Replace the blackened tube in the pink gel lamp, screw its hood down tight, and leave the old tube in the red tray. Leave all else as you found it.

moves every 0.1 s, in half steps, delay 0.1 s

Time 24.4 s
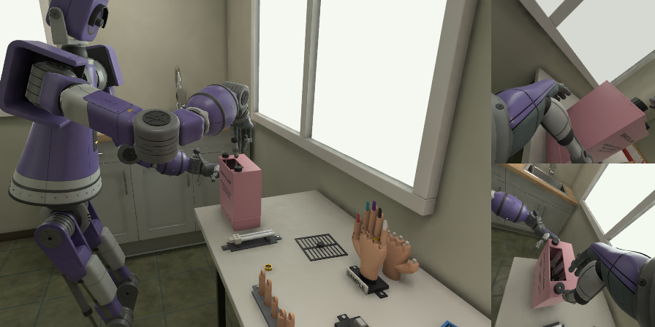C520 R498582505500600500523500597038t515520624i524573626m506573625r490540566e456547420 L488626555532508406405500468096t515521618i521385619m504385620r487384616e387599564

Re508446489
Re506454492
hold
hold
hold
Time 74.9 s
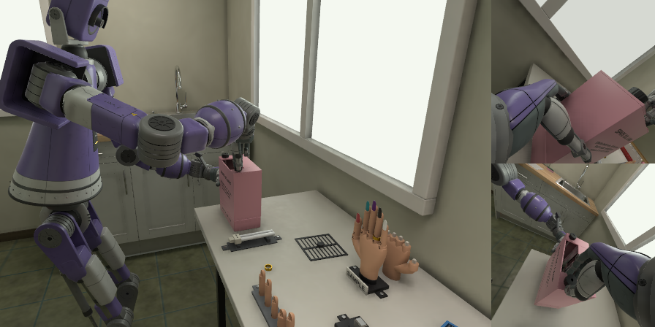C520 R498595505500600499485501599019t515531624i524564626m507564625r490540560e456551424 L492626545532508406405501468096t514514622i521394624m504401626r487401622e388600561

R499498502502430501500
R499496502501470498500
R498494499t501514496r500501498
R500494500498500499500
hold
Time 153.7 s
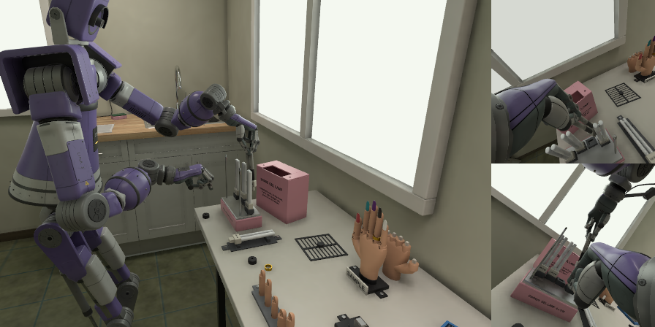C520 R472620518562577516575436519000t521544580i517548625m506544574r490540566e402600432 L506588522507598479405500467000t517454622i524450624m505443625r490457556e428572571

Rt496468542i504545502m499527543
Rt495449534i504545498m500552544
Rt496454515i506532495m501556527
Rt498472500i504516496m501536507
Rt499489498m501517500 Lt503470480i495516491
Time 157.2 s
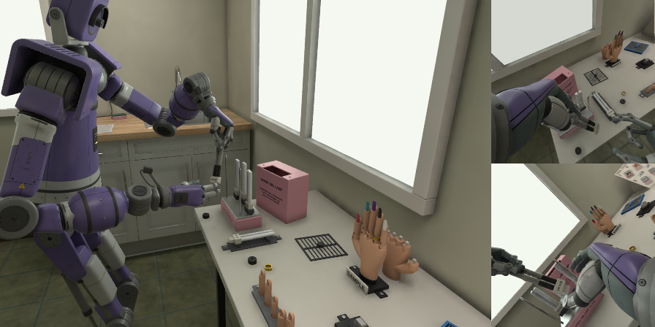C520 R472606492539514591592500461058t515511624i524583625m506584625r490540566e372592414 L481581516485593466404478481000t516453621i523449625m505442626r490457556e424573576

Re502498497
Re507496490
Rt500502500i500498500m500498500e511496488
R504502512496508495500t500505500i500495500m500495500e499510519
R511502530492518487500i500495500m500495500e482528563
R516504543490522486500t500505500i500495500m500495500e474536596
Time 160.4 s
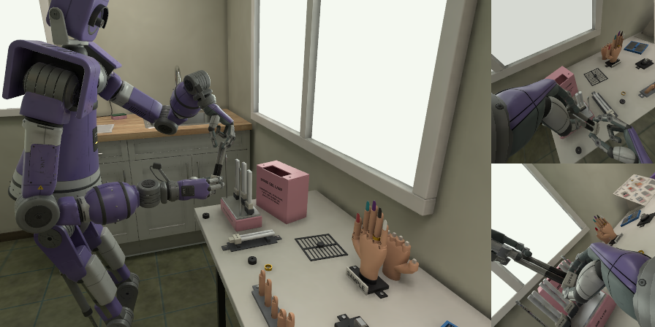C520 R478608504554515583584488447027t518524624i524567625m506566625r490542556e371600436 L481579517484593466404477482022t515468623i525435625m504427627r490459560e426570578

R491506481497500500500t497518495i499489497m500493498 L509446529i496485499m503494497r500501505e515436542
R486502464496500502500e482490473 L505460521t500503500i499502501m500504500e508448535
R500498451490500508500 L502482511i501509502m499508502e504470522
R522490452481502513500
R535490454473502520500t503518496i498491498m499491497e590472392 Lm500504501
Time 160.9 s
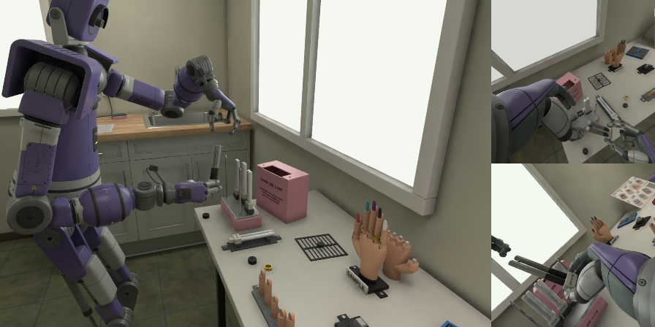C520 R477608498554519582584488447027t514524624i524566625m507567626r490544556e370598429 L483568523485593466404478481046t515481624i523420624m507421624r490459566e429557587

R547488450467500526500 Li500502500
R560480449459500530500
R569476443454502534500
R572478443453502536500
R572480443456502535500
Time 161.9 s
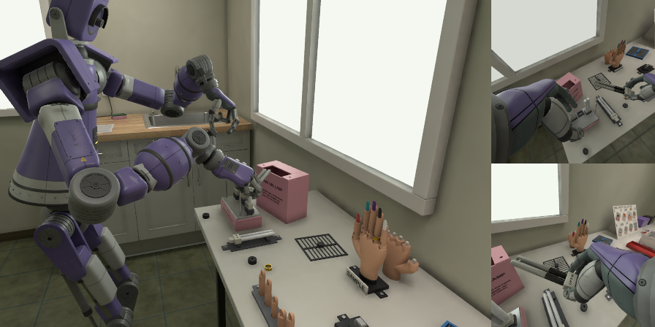C520 R508602469525589539587497450027t515524624i523566626m506566625r490544556e427574404 L483568523485593466404478481042t515482624i524425625m506425625r490459566e429556587

R533488477480500515500
hold
hold
hold
hold
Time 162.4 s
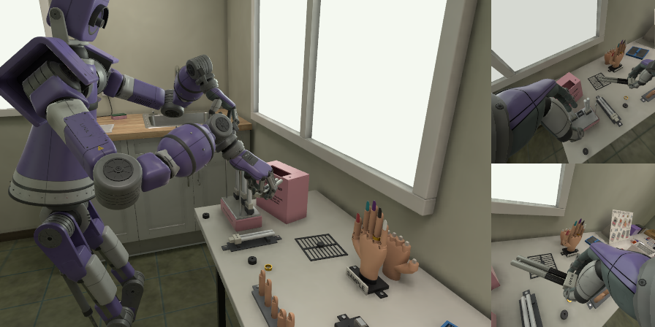C520 R515599462513596524587500450027t515524624i523566626m506566625r490544556e436569408 L483567523485593466404478481042t515482624i524425625m506425625r490459566e429556587

B501499498
B504496495
B509491490
B513486485
B517483480
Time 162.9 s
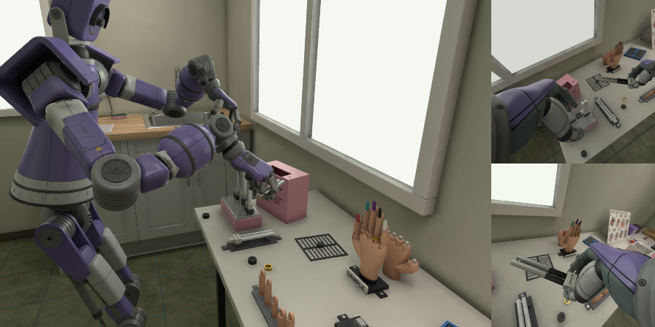C520 R516599458514596524586500449027t515524624i523566626m506566625r490544556e437569406 L486567519484593466404478483042t515482624i524425625m506425625r490459566e432556585

B521479476
B524475472
B527471468
B530468464
B533465461
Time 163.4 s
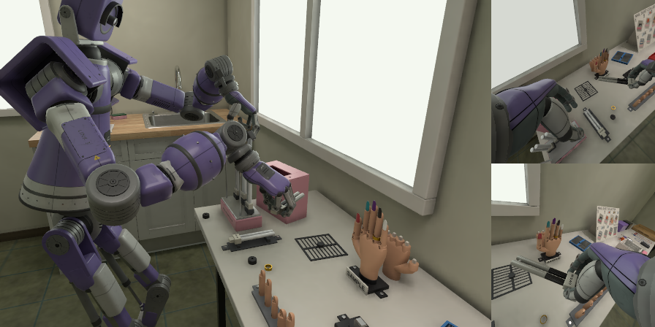C520 R526599434517596522580500440027t515524624i523566626m506566625r490544556e441569391 L501567497481593468403478493042t515482624i524425625m506425625r490459566e452556570

B535463459
B536461456
B537460455
B538459454
B538459454
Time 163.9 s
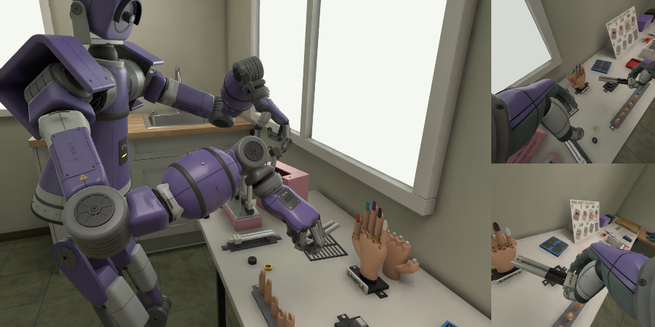C520 R535600394520596520570500429027t515524624i523566626m506566625r490544556e445569365 L521568460476593472403477508042t515482624i524425625m506425625r490459566e483556540

B539458453
B538459455
B537460456
B535462457
B534463458
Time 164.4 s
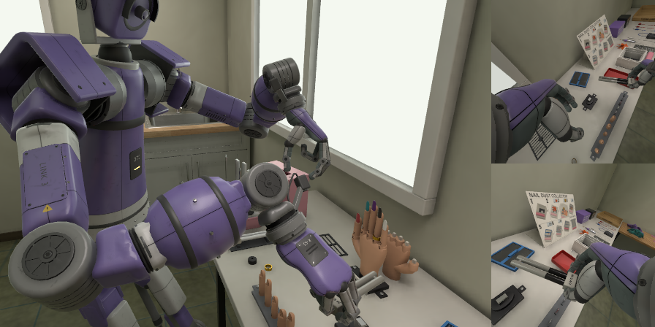C520 R539600350523596516558500418027t515524624i523566626m506566625r490544556e445569337 L535568418472593476406477524042t515482624i524425625m506425625r490459566e512556503

B533466461
B531468464
B527472469
B523475472
B520479476
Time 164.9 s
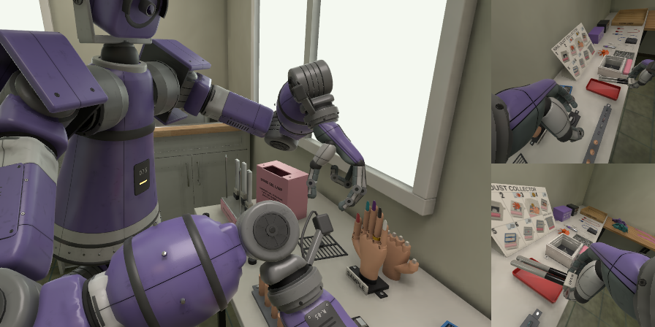C520 R536600315524596513546500411027t515524624i523566626m506566625r490544556e441569314 L542568383469593480409477536042t515482624i524425625m506425625r490459566e530556470

B516483480
B512488486
B508492490
B504496495
hold
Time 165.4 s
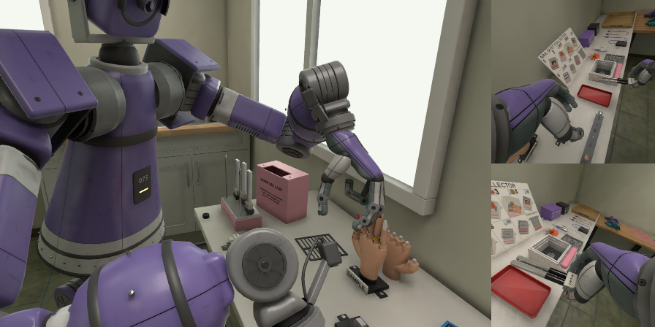C520 R533600301525596512541500409027t515524624i523566626m506566625r490544556e438569303 L543568368468593482412477541042t515482624i524425625m506425625r490459566e537556453

hold
R513516506500502500500
R526538511
R542562517500504500500
R554580523500506500500
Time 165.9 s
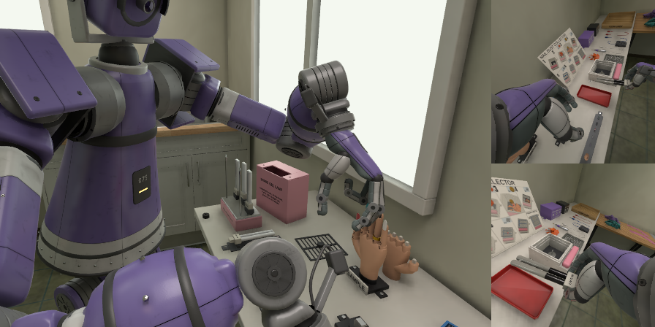C520 R536604302525596511540500408027t515524624i523566626m506566625r490544556e440571304 L543567368468593482412478541042t515482624i524425625m506425625r490459566e537556452

R561588528500508500500
R563590529498508499500
R562590526498506499500e560520554
R558586526498506499500e560512554
R545566519498506499500
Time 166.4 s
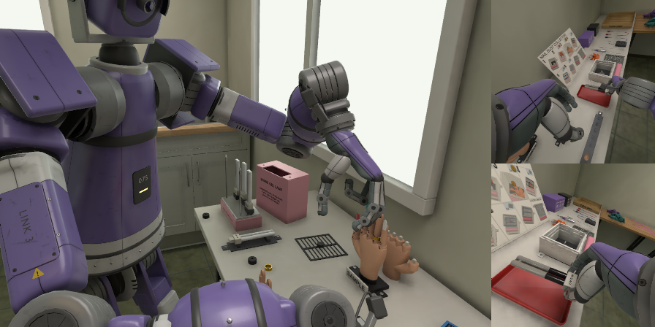C520 R552627309525596510535500406027t515524624i523566626m506566625r490544556e454578317 L543568368468593482412478541042t515482624i524425625m506425625r490459566e537556452

R531544515
R517524507t503518496i499490497
hold
hold
hold
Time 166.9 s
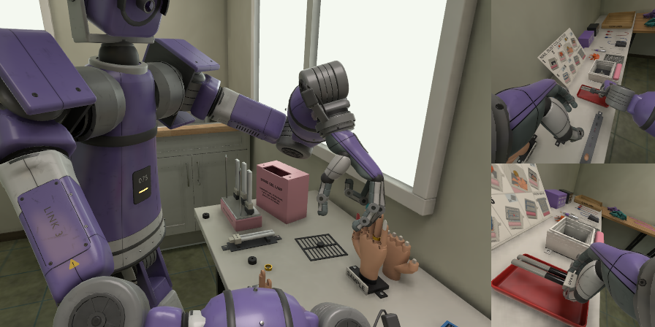C520 R558635311526596509533500405027t516524625i524566626m506566625r490544556e462579325 L543567368468593482412478541042t515482624i524425625m506425625r490459566e537556452

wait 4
R500500497
hold
hold
hold
R499522502
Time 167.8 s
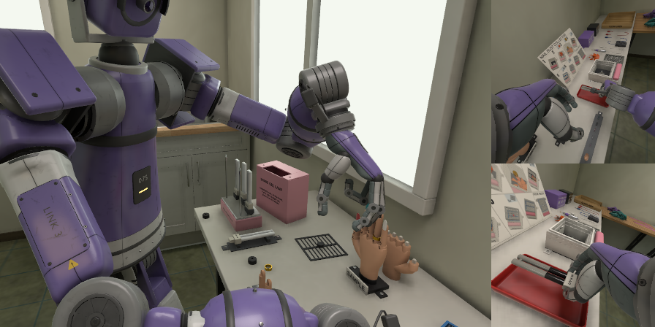C520 R558635311526596509533500405027t516524625i524566626m506566625r490544556e462579325 L543567368468593482412477541042t515482624i524425625m506425625r490459566e537556452

R499544502
R499552502
R500544500
R497540500
R499534502
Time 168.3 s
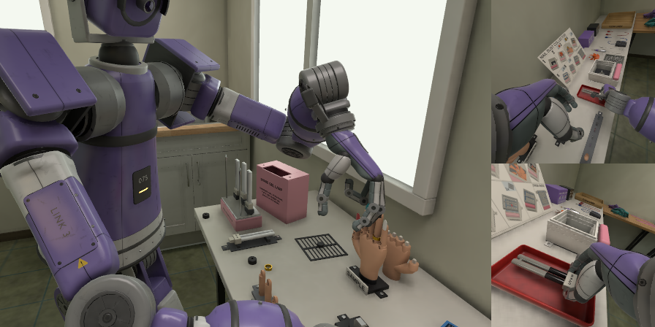C520 R558646311526596509533500405027t516524625i524566626m506566625r490544556e463581328 L543567368468593482412478541042t515482624i524425625m506425625r490459566e537556452

R500518500
R500506500
Rt501519495
hold
Rt500514497i499493498m500494498 L502500497502498501500
Rt500505499i500498499m500498499 L514500480503492510500
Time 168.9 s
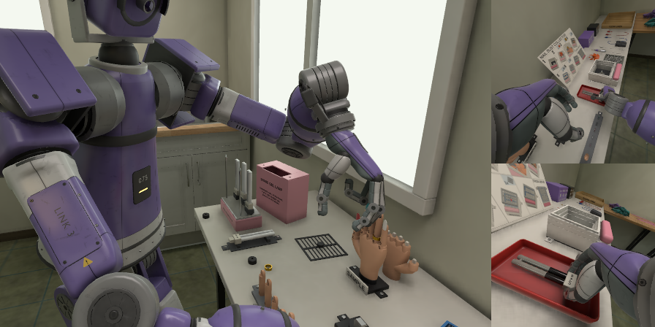C520 R557649311526596508533499405027t516524625i524566625m506566625r490544556e464582330 L543567368468593482412477541042t515482624i524425625m506425625r490459566e537556452

Rt500499500i500501500m500501500 L527502458508484520500e511474454
R501502498t501499500i500501500m500501500 L539504437511476530500e512456430
Rt501499500i500502500m500502500 L550504425515470535500
Rt500498500i500503500m500503500 L551502424514468536500
R500498500t500495500i500507500m500508501r500499502 L548506424514468536500e491438401
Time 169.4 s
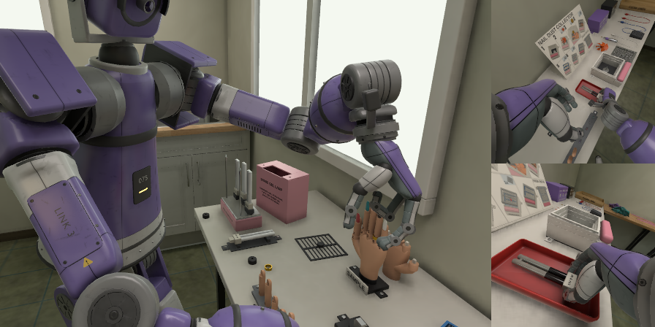C520 R557649311526596508533499405031t516521625i524568625m507567625r490544556e464582330 L551568355450585482414454521042t515482624i524425625m506425625r490459566e538549438

R500474500t499494500i500508500m500512501r500499505 L542504434513472531500e489428414
R498448499t499497499m499512500r500499505 L534502451509478521500e485434431
R486428500501508496500m500505500r500499505 L520500472505486511500e488460458
R467424499502516494500t500501500m500499500r500499505
R441428497502526490500r500499504e444510465 L500502500500498500500
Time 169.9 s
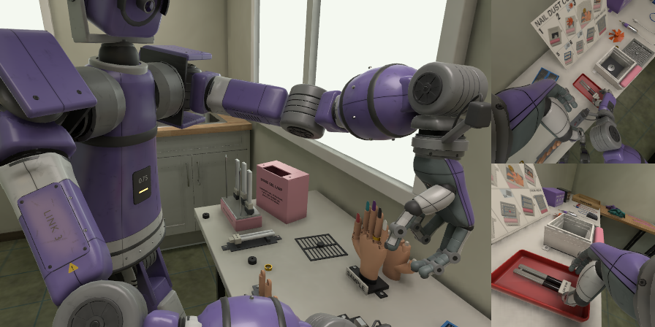C520 R555638311528596508529499404046t515517624i524576625m506579625r490542562e460581326 L559568342437575479424436501042t515482624i524425625m506425625r490459566e535534418

R422430496500536486500r500499503e433514470
R409434494500544483500e430516478
R406434495501546481500
R406436495501546481500
R410438496501544484500
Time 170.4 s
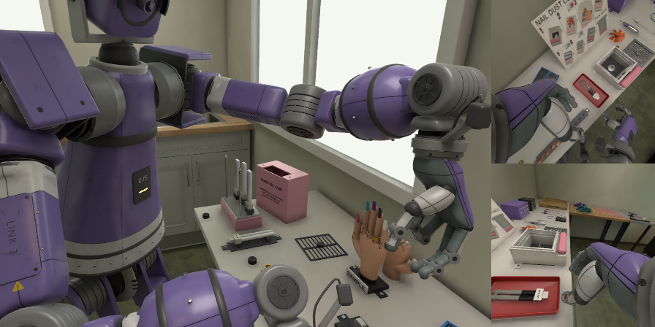C520 R535620309543590496495498400045t515517625i524576625m506577625r490541566e444585320 L559568342437575478423436501042t515482624i524425625m506425625r490459566e535534418

R430452495501534488500
R452466498500524493500
R474482499501514496500
hold
hold
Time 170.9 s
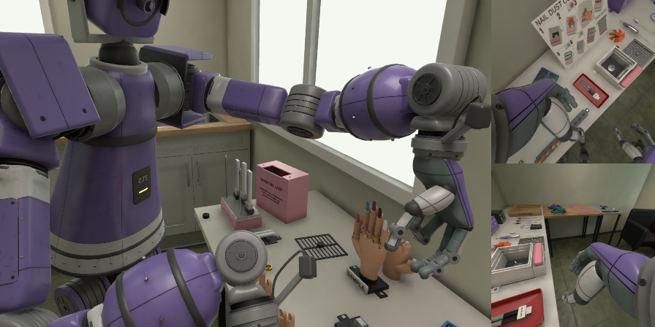C520 R521610308548586487473500404045t515517625i524576625m506577625r490541566e435587320 L559568342437575478423436501042t515482624i524425625m506425625r490459566e535534418

hold
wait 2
B498502502
B495505506
B490509511
B486513516
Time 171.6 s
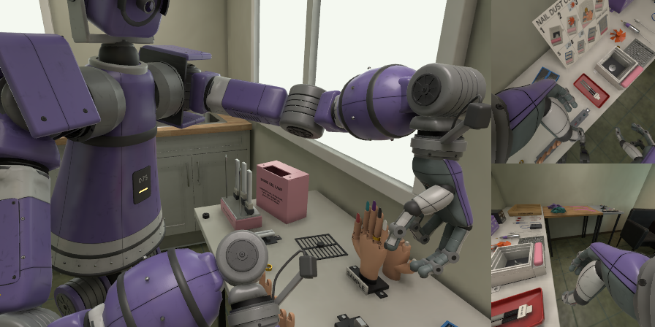C520 R522610309548587487473501404045t515517625i524576625m506577625r490541566e435587321 L559569343437575478423436500042t515482624i524425625m506425625r490459566e535534419

B481518520
L500498503 B478521524
B473525528
B470528533
B467530536
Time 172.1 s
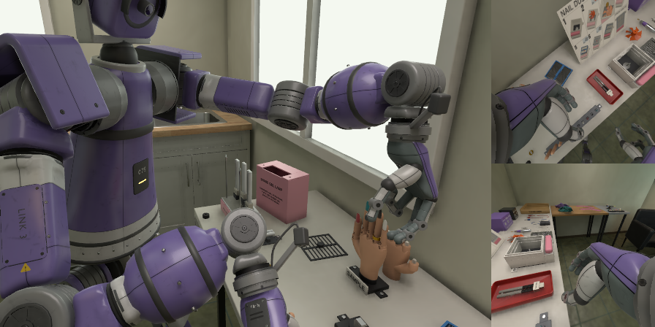C520 R524610329549587491481501402045t515517625i524576625m506577625r490541566e437587334 L559569365439575473424436494042t515482624i524425625m506425625r490459566e529534439

B464532539
B462534541
B460536543
B459537544
B458538545
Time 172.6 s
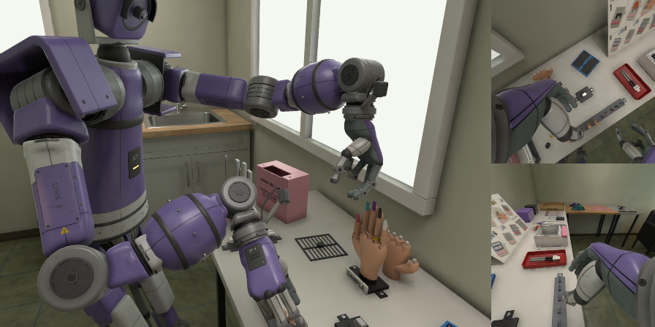C520 R525610365550587498495500400045t515517625i524576625m506577625r490541566e438587357 L554568406444575465425436484042t515482624i524425625m506425625r490459566e513534475

B457538546
B458538546
B458538546
B459537544
B460536542
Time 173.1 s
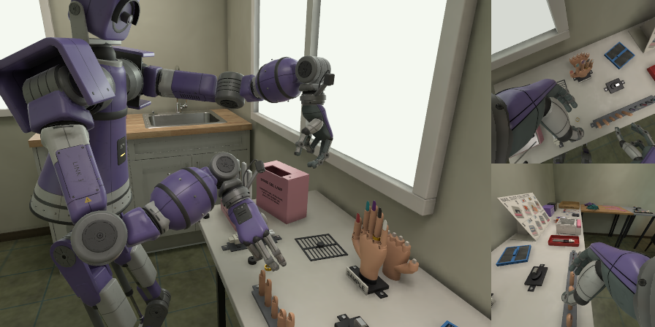C520 R519610407550587506511500401045t515517625i524576625m506577625r490541566e435587385 L541568452450575456429436472042t515482624i524425625m506425625r490459566e490534513

B463534540
L500500497 B465531537
R502502497500500500500 B467529535
B472526531
B475524528
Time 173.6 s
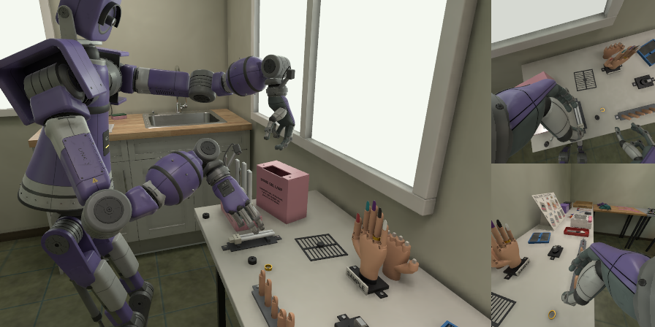C520 R508610441548587513525500403045t515517625i524576625m506577625r490541566e428587407 L523568489457575449434436462042t515482624i524425625m506425625r490459566e464534542

B479520524
B483516519
B487512514
B491509510
hold
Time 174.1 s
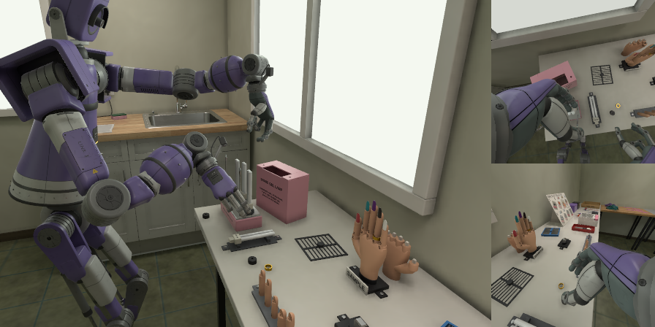C520 R500610460547587516533500405045t515517625i524576625m506577625r490541566e423587420 L511568509461575446437436457042t515482624i524425625m506425625r490459566e448534557

hold
hold
hold
hold
hold
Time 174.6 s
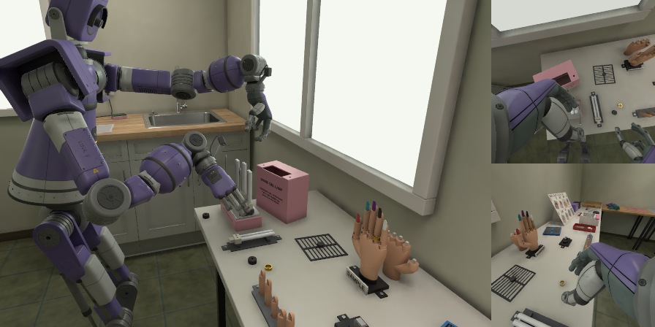C520 R500610462547587517533500406045t515517625i524576625m506577625r490541566e422587421 L510568511461575446437436456042t515482624i524425625m506425625r490459566e447534559

hold
R500500500
hold
hold
R496514512 L500500493500502500500
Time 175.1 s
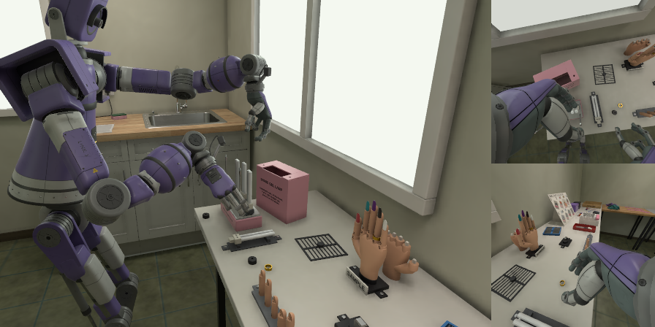C520 R499610462547587517534500406045t515517625i524576625m506577625r490541566e422587421 L510568511462575446437436456042t515482624i524425625m506425625r490459566e447534559

R495532528 L502500487
R491554545500502500500 L502500490500502500500
R490568556 L501500496
R487574560e493520549
R488574555
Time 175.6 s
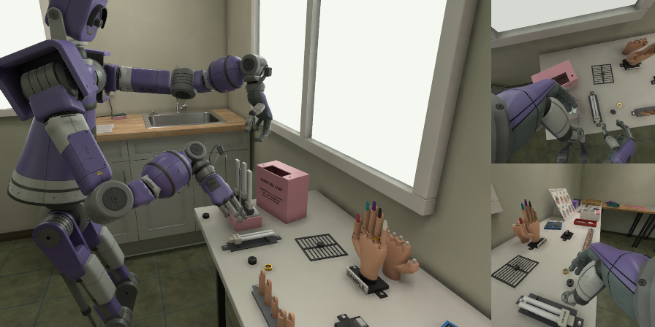C520 R498622472547587517533500405045t515517625i524576625m506577625r490541566e421591428 L510568509461575446437436457042t515482624i524425625m506425625r490459566e447534557

R493560534500502500500
R497546515
R499526504
hold
hold
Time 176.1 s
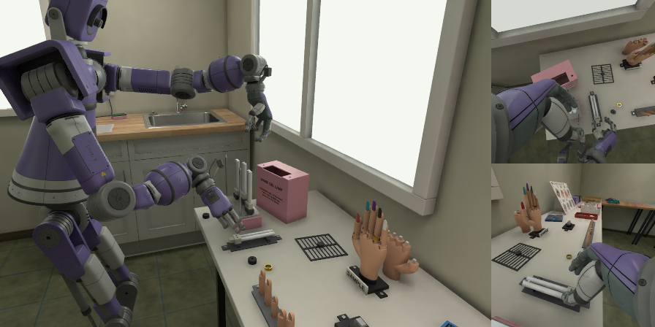C520 R496634478547587516532500405045t515517625i524576625m506577625r490541566e419594436 L510568509461575446437436457042t515482624i524425625m506425625r490459566e447534557

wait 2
R494518501
R491536506
R491546506500498500500
R498544503e495502504
R500542500e499502504
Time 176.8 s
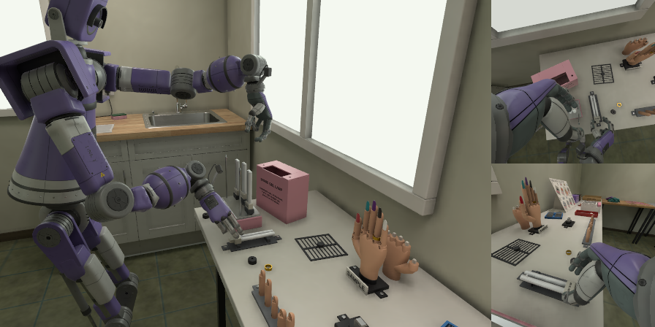C520 R495640479547587516532500405045t515517625i524576625m506577625r490541566e417595437 L510568509461575446437436457042t515482624i524425625m506425625r490459566e447534557

R500536500e498502506
R498522499
R500506500
hold
hold
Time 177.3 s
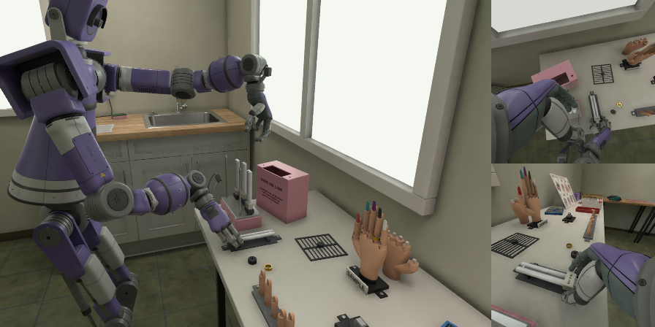C520 R495647479547587516533500405045t515517625i524576625m506577625r490541566e417596438 L510568509461575446437436457042t515482624i524425625m506425625r490459566e447534557

Rt500503500i500497500m500497500
Rt500505500i500495500m500495500
Rt500505500i500495500m500495500
Rt500505500i500495500m500498500
Rt500505500i500495500m500500499
Rt500505500i500495500
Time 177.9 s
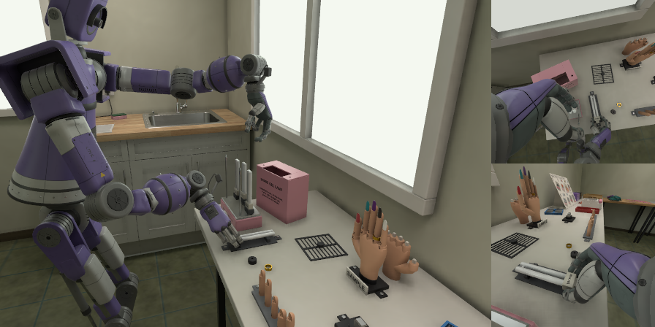C520 R495647479547587516532500405035t515522625i524571625m506574626r490541566e417596438 L510568509461575446437436457042t515482624i524425625m506425625r490459566e447534557

Rt500505500i500497500
Rt500506498i499497499m500496499
Rt501512497i499494498m500492499r500500497
Rt501517495i499491497m500490498
Rt502515496i499490498r500500497
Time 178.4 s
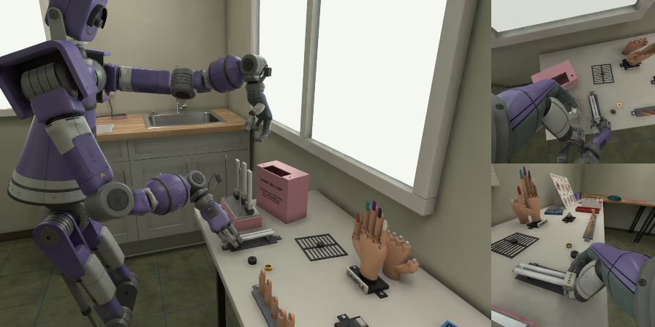C520 R495647479547587516532500405030t515527624i524569626m506573625r490541565e417596438 L510568509461575446437436457042t515482624i524425625m506425625r490459566e447534557

Ri498488497m499491497r500500497
hold
Rr500500497
Rt503513496r500501497
hold
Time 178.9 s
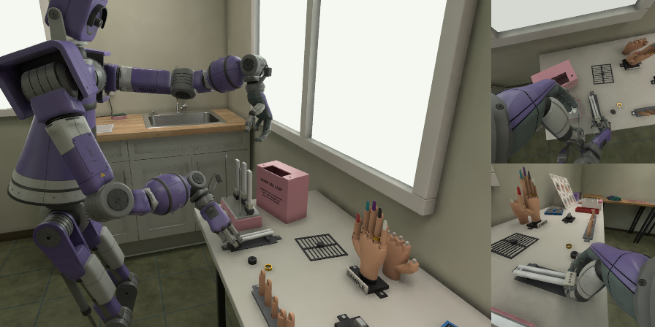C520 R495647478547587516532500405028t514528624i524570626m506572625r490541560e417596438 L510568509461575446437436457042t515482624i524425625m506425625r490459566e447534557

Rr500501497
hold
R499498504
R499496504t504513497r500501499
R499492504
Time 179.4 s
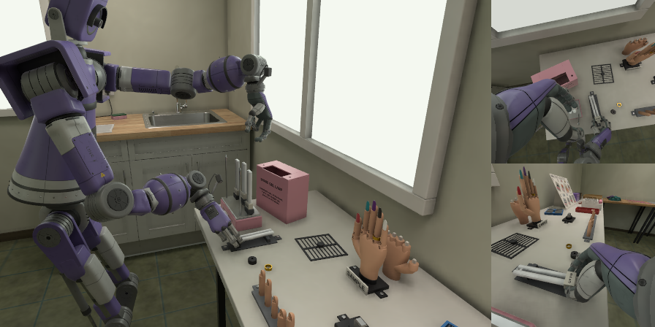C520 R495647478547587516532500405028t514528624i524569626m506572625r490542556e417596438 L510568509461575446437436457042t515482624i524425625m506425625r490459566e447534557

R499486502
R498476499t502516496m500496499
R497454500503500495500
R493432503505498489500
R481424509511492474500e481498457
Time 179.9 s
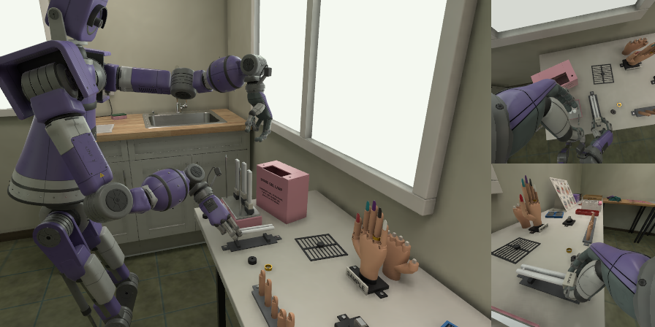C520 R495639479549585518533501406028t516527624i523568625m506569624r490543556e416595437 L510568509461575446437436457042t515482624i524425625m506425625r490459566e447534557

R470426515520486458500e464498443 L500500500
R463430518524484451500e454500441
R462432520527484448500e453498445
R463436521527484448500
R465436522527482448500
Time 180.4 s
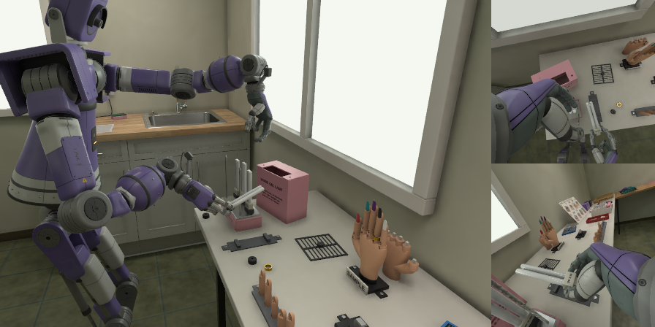C520 R487619484573557538544503410028t516527624i523568625m506569624r490543556e408595424 L510569509461575446437436457042t515482624i524425625m506425625r490459566e447534557

R471436524526482450500
R480440525523484453500e484494481
R501452530516490467500e504498501
R519468528510494482500
R519484518
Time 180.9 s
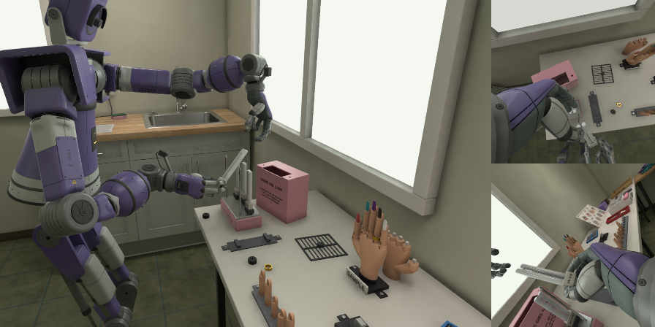C520 R484603491581519555556500417028t516527624i523568625m506569624r490543556e402594418 L510568509461575446437436457042t515482624i524425625m506425625r490459566e447534557

R508496506
hold
hold
hold
hold
L492518497498500503500t500496500i500504500m500505500
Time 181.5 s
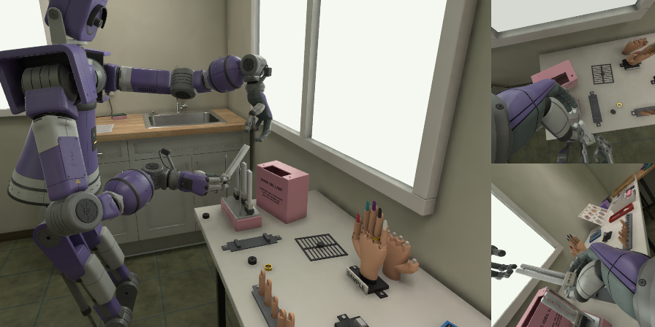C520 R486602493581517556556500417028t516527624i523568625m506569624r490543556e404594420 L510568509461575446437436457042t515482624i524425625m506425625r490459566e447534557

L483536493495498504500
R500500500t501516496 L476548488495496504500t500496500i500504500m500505500
L476542486498498503500t500496500i500504500m500505500
L475538483t500496500i500504500m500505500
L477530484499500502500t500496500i500504500m500505500
